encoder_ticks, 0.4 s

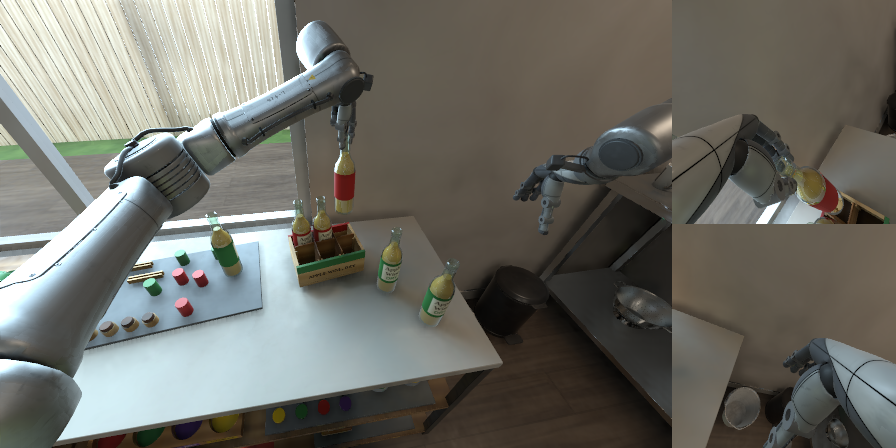R joints 45 86 -30 102 -108 73 -140, 607 -433 1132, 0 1 -100, 98 -20 -1, 104, tips 9 -10 133, 25 112 135, 7 113 135, -11 113 131. L joints 86 26 -53 75 56 -83 46, 794 -16 1215, 0 -1 -100, -96 27 0, 18, tips 15 -32 134, 26 -68 136, 7 -65 135, -11 -47 60. Torso joints 778. Base. Camera 144 -2 1485, 76 1 -65, 1 -100 0
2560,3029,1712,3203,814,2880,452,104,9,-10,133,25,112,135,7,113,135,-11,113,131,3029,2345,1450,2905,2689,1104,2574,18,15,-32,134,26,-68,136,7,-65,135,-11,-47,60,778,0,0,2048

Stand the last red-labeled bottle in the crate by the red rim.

2559,3030,1713,3204,815,2879,452,104,9,-10,133,25,112,135,7,113,135,-11,113,131,3006,2344,1444,2918,2671,1116,2583,4,15,-64,121,23,-49,129,5,-51,129,-11,-46,61,778,0,0,2048
